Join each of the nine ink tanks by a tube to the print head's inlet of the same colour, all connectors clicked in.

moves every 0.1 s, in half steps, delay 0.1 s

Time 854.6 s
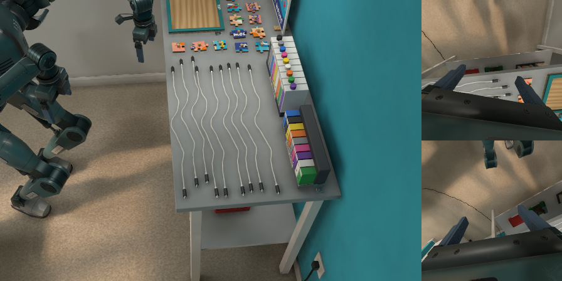C554 R394782480500600500523500597110e344742426 L451807571500600500523500597110e407763631

hold
B502499501
B508496504
B517493508
B526489513
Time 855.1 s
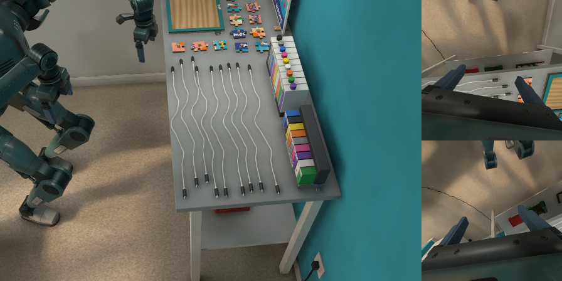C554 R397782479500600500522500598110e349742424 L453806570500600500522500598110e409763630

B534485517
B541482520
B547480522
B552478525
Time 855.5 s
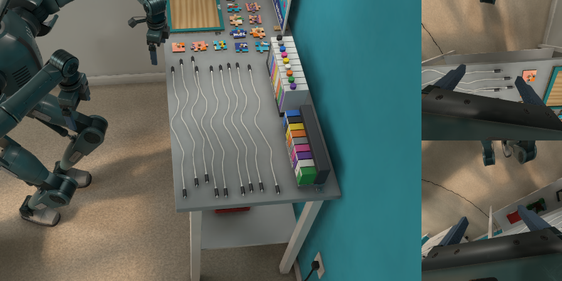C554 R416782473500600500516500599110e371742415 L467807568500600500516500599110e419763625

B557476528
B560475530
B563474531
B564474531
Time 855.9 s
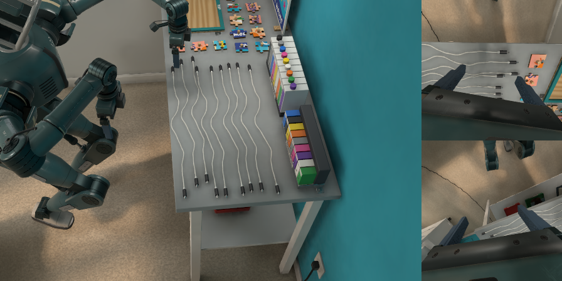C554 R446782466500600500507500600110e406742405 L487807565500600500508500600110e435763618

B563474531
B563474531
B560475529
B556476527
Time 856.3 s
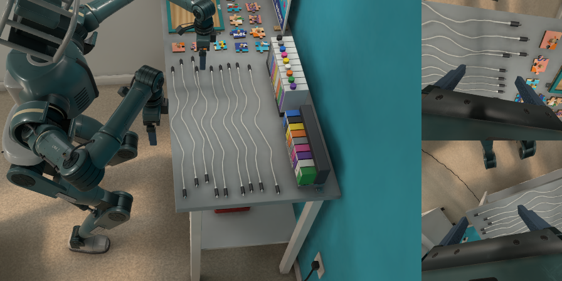C554 R477782462500600500498500600110e443742397 L509807564499600500498500600110e452763612

B551478525
B547480523
B540483520
B533486516
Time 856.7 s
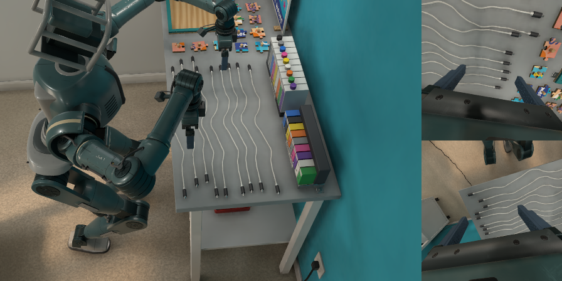C554 R501783461500600500491500600110e471742394 L526807565499600500491500600110e465763608

B525489512
B517493508
B508497505
hold
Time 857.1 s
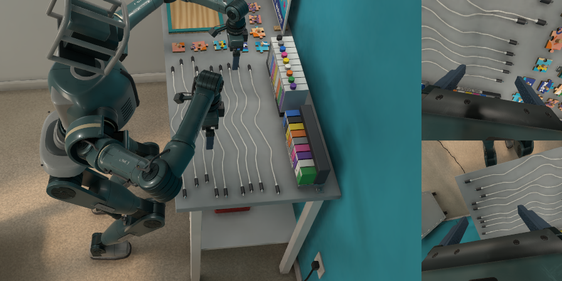C554 R511783461500600500488500599110e482742393 L533807566499600500488500599110e471763608

hold
hold
hold
hold
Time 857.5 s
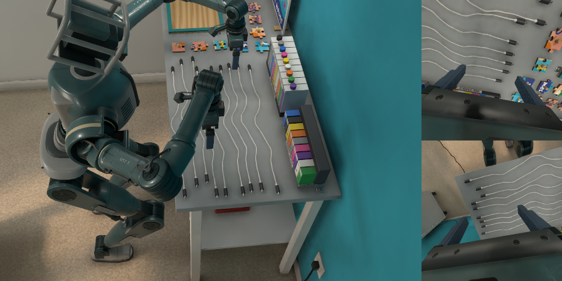C554 R510782461500600500488500599110e482742393 L532807566499600500488500599110e470763608

R502502499500502500460 L500500500500498500460
R515508495499510498460 L506502505502490499460
R533516490496520495460 L513506509505478496460
R552524484494534494460 L520508511506466494460
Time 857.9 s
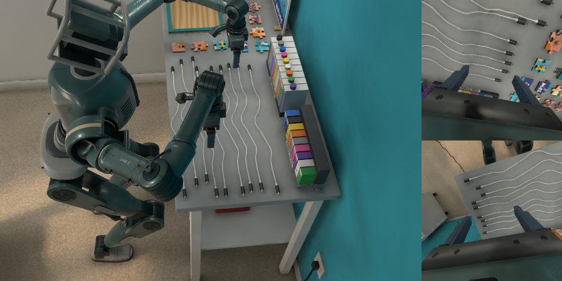C554 R514784460502600499496501600086e483742393 L533807567501600502480498598088e471763607

R568532481493544492460 L526510515508456493460
R577536478493548490460 L531512518510450493460
R578538476493550490460e517502520 L531512518510448493460
R578538476492552488462 L529512518510446491460
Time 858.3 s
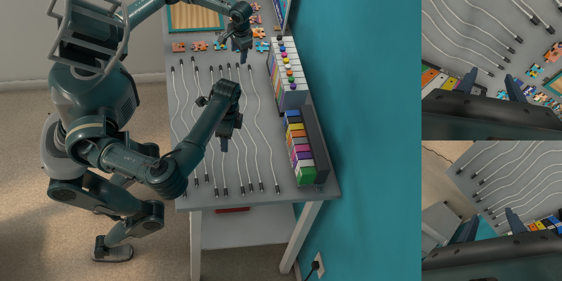C554 R529792455506599492531506595050e486743397 L539810570504599510447493584052e474763604

R578536476490552488500 L527514519510446491500e514496483
R576538477492552488500 L526516517510448493500e518494478
R576538477492552488500 L528516517510448493500
R576538477492552488500 L526518517510446491500
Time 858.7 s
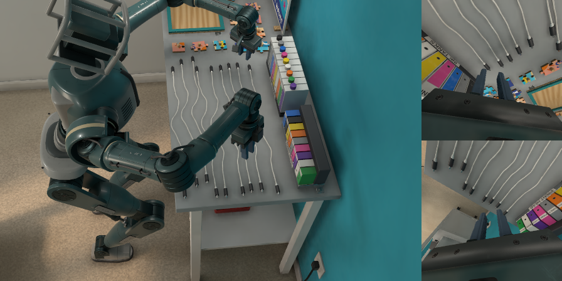C554 R546800450509598482566507575021e492745404 L545813574504598520417492556021e477762600

R576538477493550490500 L524520516510448491500
R575542477493550490500 L522520516512448492500
R571548478490550488500 L519522513512448492500
R561554481492550488500 L514528510510448493500
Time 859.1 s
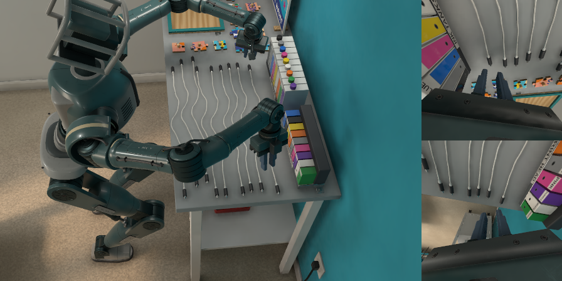C554 R562809445508596473590505543021e499751414 L550817577500596529402495518021e482765594

R550560485492548488500 L509530510510450491500
R531554491493540492500 L506524505508460493500e511504480
R513546496496528493500 L501518502505470496500e508504485
R504532499499514496500 L500510500503484497500e504502493
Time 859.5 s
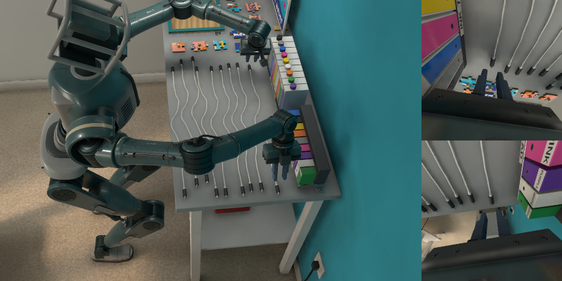C554 R570821442504594466599501514021e504758422 L552823579495594534401499487021e485767590

R502522499 L500508500e498504501
R500512500 L500504500
R500504500
hold
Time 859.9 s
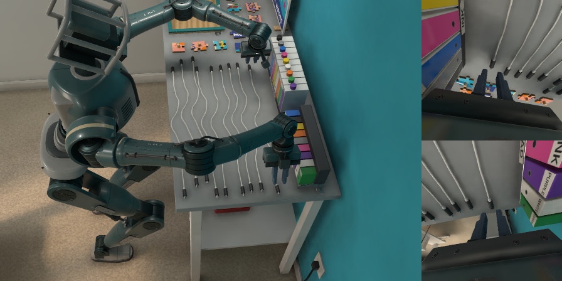C554 R570824442504594466599500513021e505760423 L551824579495594534401500485021e485767589

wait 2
R498518499 L499520502
R496536499499502498500 L497540505498500501500
R498546499 L497548505
R498542501 L501544502
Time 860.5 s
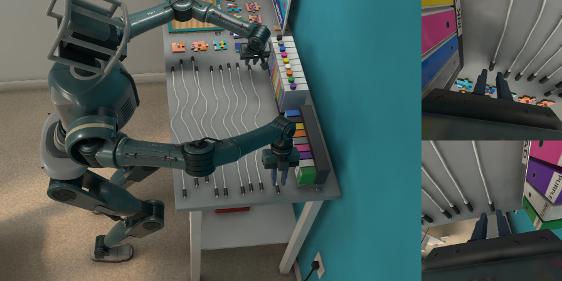C554 R569829442505594466599499512021e505762422 L551830579495594533401500485021e485771590

R500532500 L500534500
R500520500 L500520500
R500508500 L500510500
hold
